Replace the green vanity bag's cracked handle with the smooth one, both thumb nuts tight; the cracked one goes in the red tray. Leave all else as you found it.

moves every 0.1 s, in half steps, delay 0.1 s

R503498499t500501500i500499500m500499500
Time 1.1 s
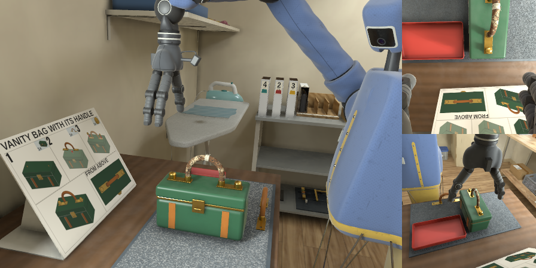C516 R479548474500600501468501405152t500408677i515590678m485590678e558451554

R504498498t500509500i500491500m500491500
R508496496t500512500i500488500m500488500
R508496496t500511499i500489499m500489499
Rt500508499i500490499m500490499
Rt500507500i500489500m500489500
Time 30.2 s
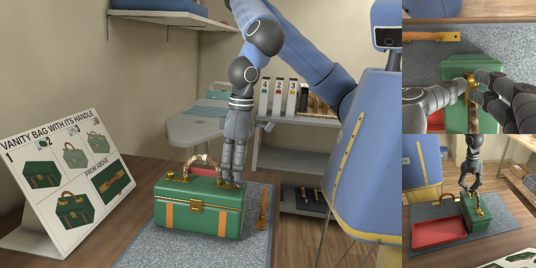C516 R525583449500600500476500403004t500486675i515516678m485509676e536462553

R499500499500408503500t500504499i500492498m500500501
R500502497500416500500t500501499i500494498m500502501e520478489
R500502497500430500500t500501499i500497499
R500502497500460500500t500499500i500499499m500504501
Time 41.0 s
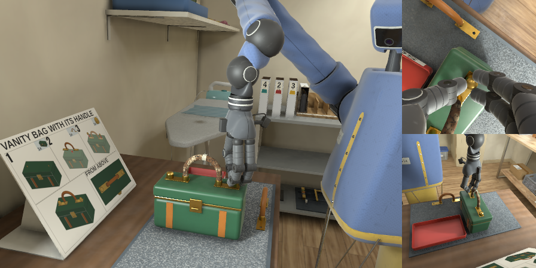C516 R525583448500600500536500407005t500486675i515514677m485513676e540458552

R500500497500474500500t500499500i500500501m500501501
Rt500497500i500502500m500503501
Rt500496500i500503499m500504500
R501500499501520501500t500496500i500503499m500505500
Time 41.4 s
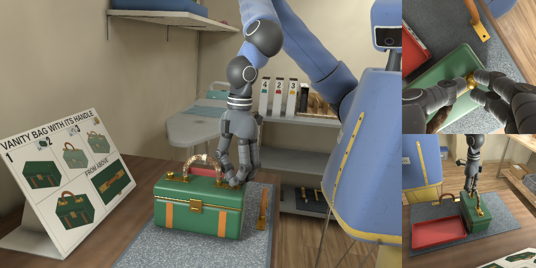C516 R525583448500600500560500420007t500485675i515516678m485513676e542455551

R504500499501550501500
R504500499500574500500e479524510
R503500500500588500500i500501500
R506496500500596500500t500499500e476530510
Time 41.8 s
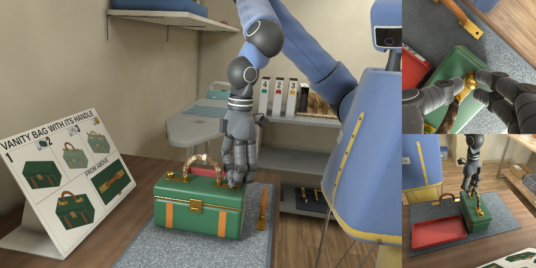C516 R525583448500600500529500404015t500481675i515519677m485518676e539458552

R507498499500598500500
R506498497500594500500t500502501i500497501m500499502e477528506
R503500497501584499500
R503498497501564499500i500496500m500498501
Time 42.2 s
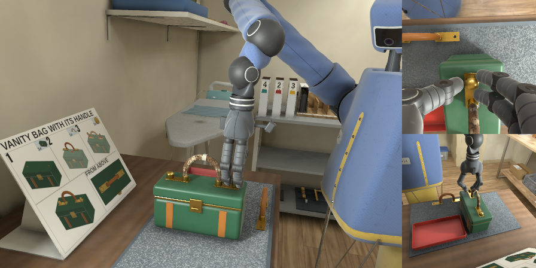C516 R526583449500600500458500409015t500481676i515519677m485518677e534464554

R503498497500534500500t500504500i500499500m500495500
Rt500503499i500498499m500498499
Rt500506497i500495498m500496498
R501500499500488500500t500504497m500498498
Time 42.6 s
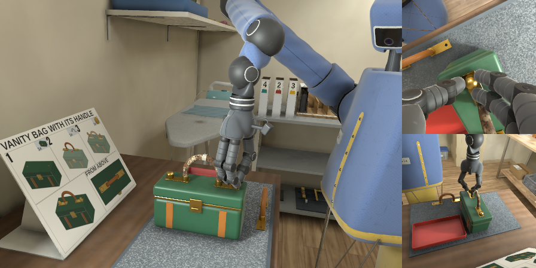C516 R526583448500600500432500426010t500483677i515517678m485514678e532467554

R501500499500458500500t500505498i500494498m500497499e510486499
R500498500500432500500
R499498499501416501500t500506499i500494499m500497500
R497500500501408501500t500507498i500494498m500496499e521474493
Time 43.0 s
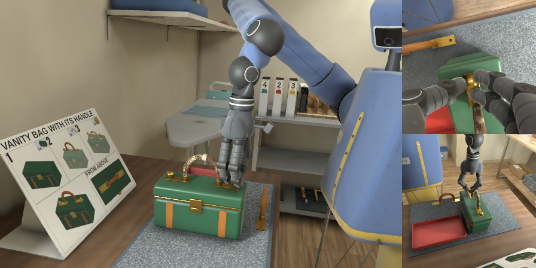C516 R526583448500600500456500410007t500485675i515515677m485513677e534464554

R499498499500406500500t500507497i500492497
R499500499500408500500t500509497i500491497m500495498e521476493
R497500497499414501500t500508497
R500500497499424501500t500507497i500493497e518478493
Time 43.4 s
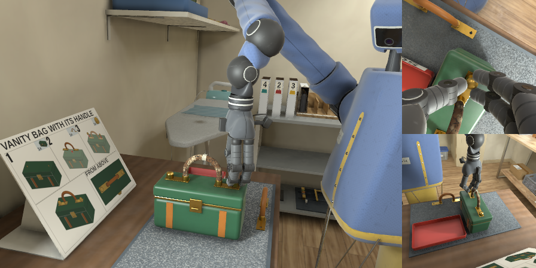C516 R525583448500600500526500403005t500486675i515515677m485512677e539458552

R500500497500454500500t500502499i500497499m500498499
Rt500499500i500501500m500501500
Rt500498500i500502500m500503500
R501500499500504500500t500497500i500503500m500504500
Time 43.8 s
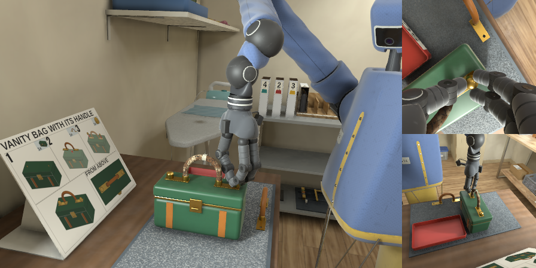C516 R525583448500600500559500419006t500485676i515515678m485512677e542455550

R503500500500530500500t500496500i500503500m500504500
R504500499500560500500i500503500m500504501
R504500499500582500500e479526507
R504498499500592500500
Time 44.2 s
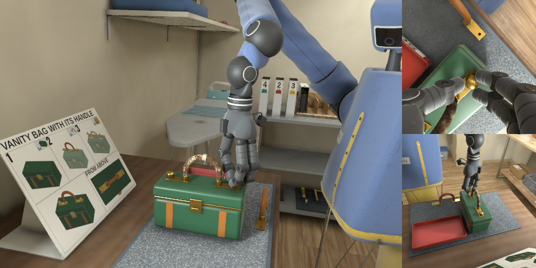C516 R525583448500600500539500408014t500481676i515519678m485517677e539458552

R506498500501596499500t500499500m500501500
R504498499501596499500t500499501i500500501m500500501e476528504
R504498496500590500500t500503501i500496501m500497501
R506498494501580501500t500503501
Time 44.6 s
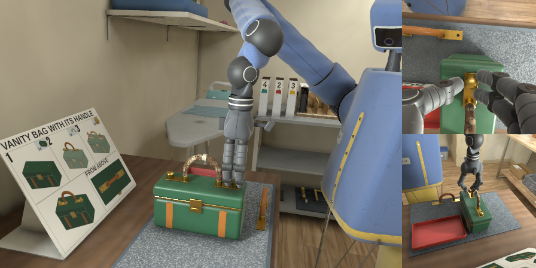C516 R525583449500600500467500405016t500480676i515520678m485518677e534464554

R504500499503552500500t500504500i500494500m500495500
R501498499500520500500t500502499i500498499m500498499e499504501
R501498499500506500500t500506497i500496498m500496498
R501498499500500500500t500507497i500495498m500496498
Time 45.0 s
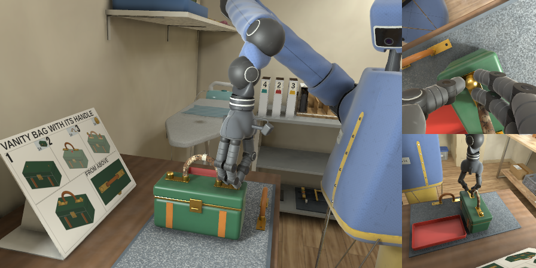C516 R526583448500600500433500426010t500483677i515516679m485514678e532467554

R501498499500476500500t500506498i500495498
R500498500500446500500t500506498i500495498
R500498500500424500500t500507497i500494497m500496498e516478496
R499498499499412501500t500508497i500493497m500495498
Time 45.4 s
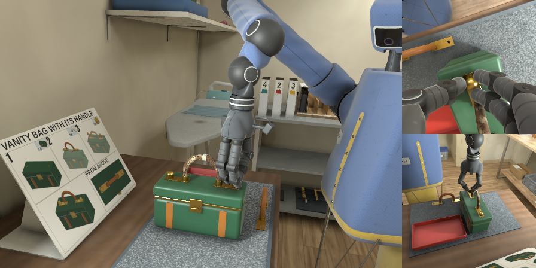C516 R526583448500600500448500414007t500485676i515516678m485513677e533466554

R499498499499406501500t500509496i500492497m500494498e521474493
R499498499501406501500m500495498
R499498499501410501500i500491497m500494498
R500498497500416500500t500508497e520478494
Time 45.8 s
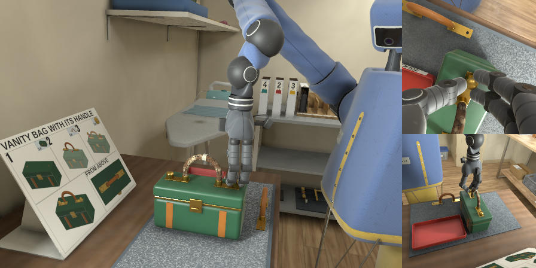C516 R525583449500600500516500401006t500486675i515515678m485512677e538459552

R500500497500434500500t500505498i500495498m500497499
R501500499500468500500t500501500i500499500m500499500
Rt500499500i500501500m500502500
Rt500497500i500503500m500503500
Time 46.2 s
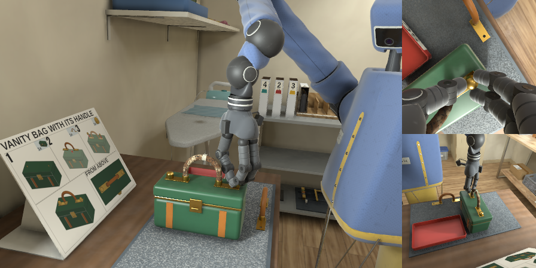C516 R525583448500600500559500419006t500485675i515516678m485512677e542455550

R501500499t500496500i500503500m500504500
Rt500497500
Ri500502500
R501498499500512500500
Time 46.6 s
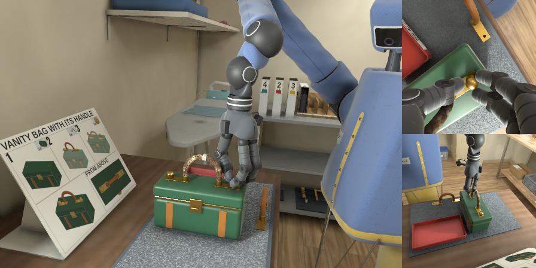C516 R525583448500600500559500419013t500482676i515519678m485516677e541456550

R503498500500542500500e490512507
R504498499500570500500m500502500
R506498500500586500500t500498501m500503501
R504498499500594500500e476528510
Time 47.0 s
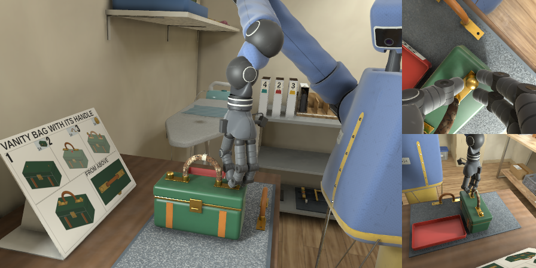C516 R525583448500600500533500405015t500481675i515520678m485517677e539458552

R504498499500594500500t500498501m500502501
R506498497500592500500t500503500i500496500m500497500
R504500499501584499500t500504500m500496500e480526503
R503498497501572499500t500505500i500496500m500495500
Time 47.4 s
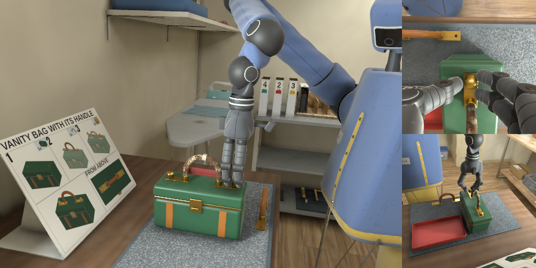C516 R526583448500600499462499407017t500480676i515519678m485519678e534465554

R504498496500544500500t500501500i500501500m500499500
Rt500503499i500497499m500498499
R501498499501502501500t500507497i500495498m500496498
R501498499501496501500t500509496i500493497m500495497
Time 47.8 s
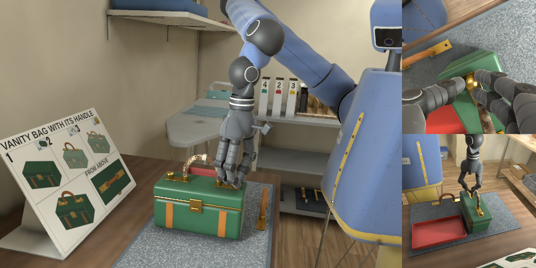C516 R526583448500600500432500426011t500483676i515517678m485515678e532468554

R501498499500468500500t500507497i500494498m500496499
R499498499500438500500e513482499
R499498499500418500500t500507498i500494499
R499498499500410500500t500508497i500493498m500496499e520474494
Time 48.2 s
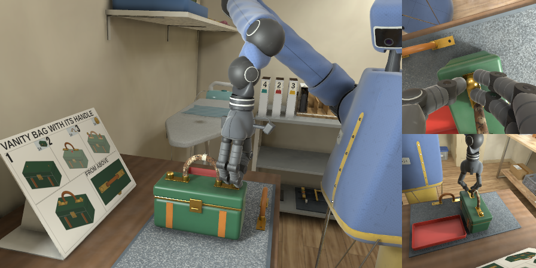C516 R526583448500600500452500412007t500485676i515515677m485513677e533465554

R499500499500406500500t500509496i500492497m500495498
R499500499500406503500
R499500499499412501500i500492497m500495498e521476490
R500500497500420500500t500508497
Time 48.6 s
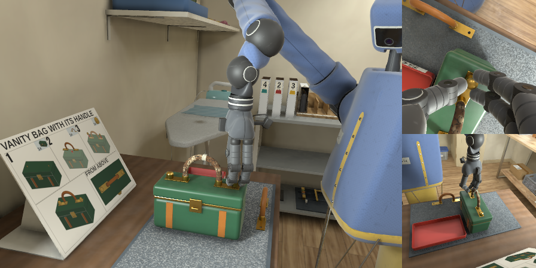C516 R525583449500600500521500402005t500486675i515515677m485512676e538459552

R500500497500444500500t500504499i500496499m500498500
Rt500499500i500501500m500501500
Rt500498500i500502500m500502500
Rt500497500i500503500m500503500
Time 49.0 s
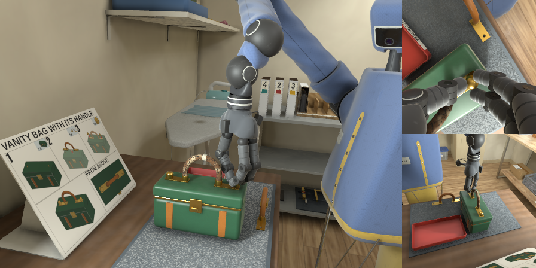C516 R525583448500600500559500419006t500486675i515516678m485512677e541456551

R504500499501522501500t500497500i500503500m500503500
R504500499500552500500m500503500e487516504
R504500499500576500500i500502500m500503500
R504498501500590500500i500500499
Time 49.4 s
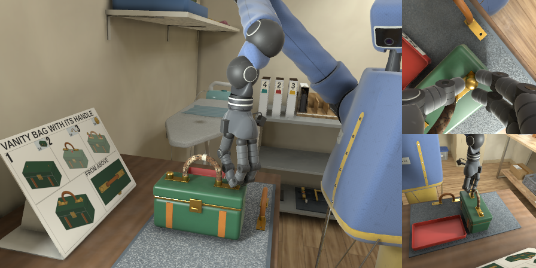C516 R525583448500600500543500410012t500482675i515519677m485515677e540457551

R504498499501596499500t500499500i500499500e475530508
R504498499501596499500t500498501i500500501m500502501
R506498497500592500500t500502501i500497501m500499501e479526504
R506498497500584500500
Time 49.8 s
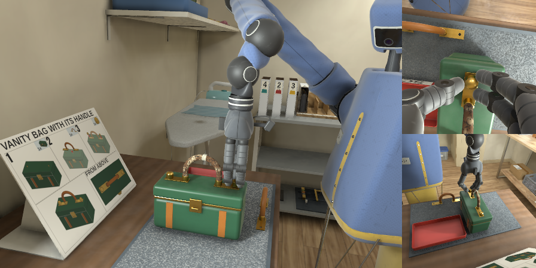C516 R525583449500600500473500404015t500481676i515519678m485517677e535464553

R503498497500562500500t500504501i500495500m500497501
R503500497500530500500i500499500m500496501
R501498499t500501499i500499499m500501500
Rt500506497i500496498m500498498
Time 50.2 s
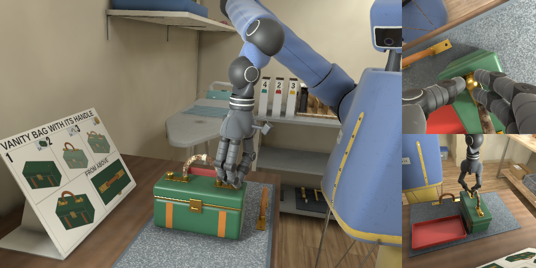C516 R526583448500600500433500426010t500483677i515516678m485515678e532468554

R501500499500486500500t500508496i500494497m500496497
R501500499500456500500t500504498i500496499m500498499e510486496
R499498499501430501500t500505498i500496499
R499498499501414501500t500506498i500495499m500498500
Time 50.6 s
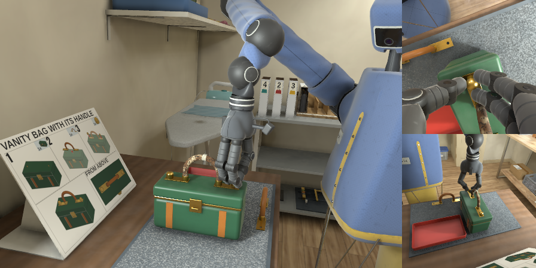C516 R526583448500600500445500417008t500485676i515516677m485514677e533466554

R499498499500408500500t500507497i500494498m500497499e521476496
R499498499500406500500t500508497i500493498m500496499
R499498499499406501500t500509496i500492497m500495498e521474493
R499498496499414501500
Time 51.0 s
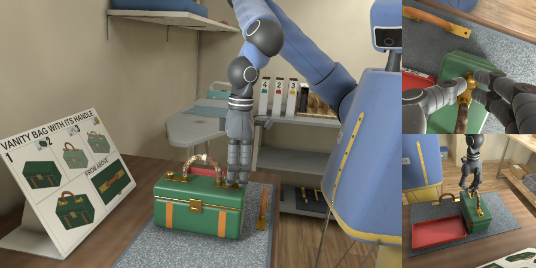C516 R525583449500600500510500401007t500485676i515516678m485514677e538460552

R500500497500428500500t500507498i500494498
R500498497500458500500t500502500i500498500m500499500
Rt500499500i500501500m500501500
Rt500498500i500502500m500503500
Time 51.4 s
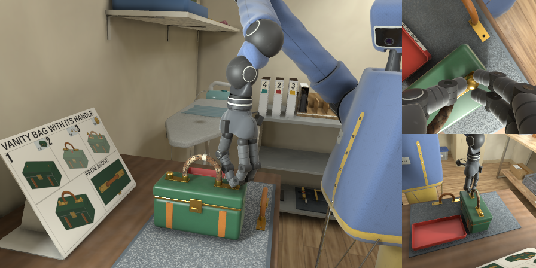C516 R525583448500600500559500419007t500486676i515516678m485514677e541456551

R501500499500506500500t500496500i500503500m500504500
R504500499500532500500t500497500i500503500e493508501
R504500499500562500500i500503500m500503500
R503498500500582500500t500498500i500501500m500501500e479526507
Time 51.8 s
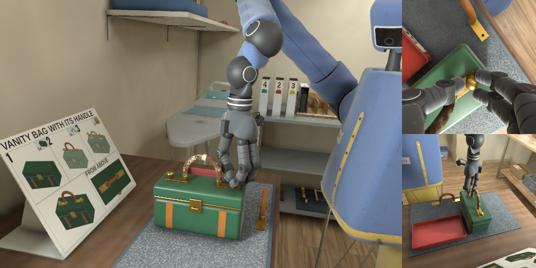C516 R525583448500600500550500413014t500482676i515519678m485517677e540457551

R504498499500592500500t500498500i500501500m500501501
R504498499501596499500t500497500m500501501e476530507
R504498499501596499500t500501501i500498500m500500501
R506498497500590500500t500504500i500495500m500496500
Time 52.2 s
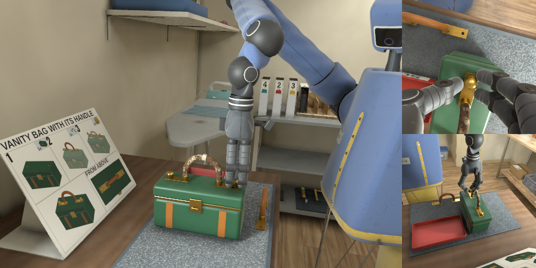C516 R525583448500600500484500401018t500480676i515520678m485519678e536462553

R506498497500578500500t500504500e483522503
R503498497501550499500t500505500i500495500m500495500
R503498497t500501500i500499500m500499500
R501500499501504501500t500505498i500496498m500498499
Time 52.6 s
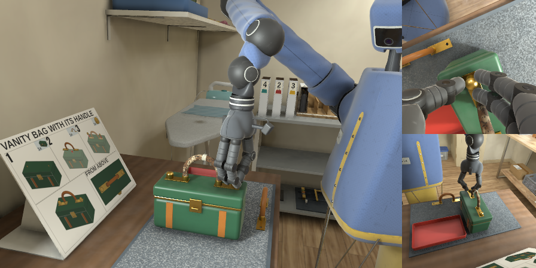C516 R526583448500600500433500425011t500483676i515516678m485516678e532467554

R501500499501498501500t500507497i500495498m500496498
R501498499500474500500i500495498
R500498500500444500500t500507498i500494498m500495499
R499498501499422501500t500508497i500493498e517478500
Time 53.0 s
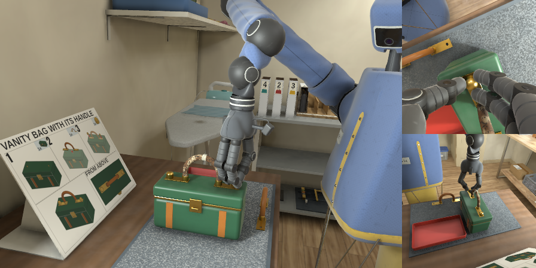C516 R526583448500600500439500421008t500484676i515515678m485514677e532467554

R499498499499410501500i500492497m500495498
R499498499500406500500t500510496i500491497m500494498e521474493
R497500497500406500500
R497500497500410500500
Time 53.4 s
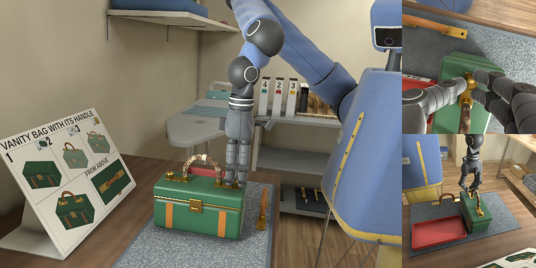C516 R525583449500600500500500400007t500485676i515515678m485513677e537461553

R500498497499416501500e521476490
R500500497500438503500t500505498i500496499m500497499
R500500497501472501500t500501500i500499500m500499500
R501500499500494500500t500498500i500501500m500501500
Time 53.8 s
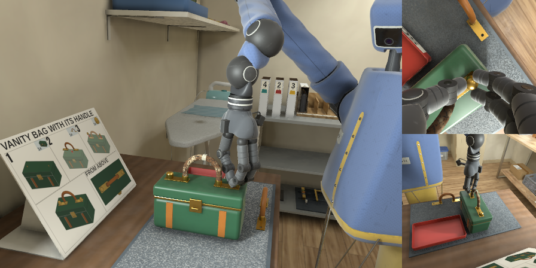C516 R525583448500600500557500418006t500485676i515515678m485513677e541456551

R501500499t500497500i500503500m500503500
Rt500496500i500504500m500504500
Rm500504500
Rt500498500i500503500m500503500
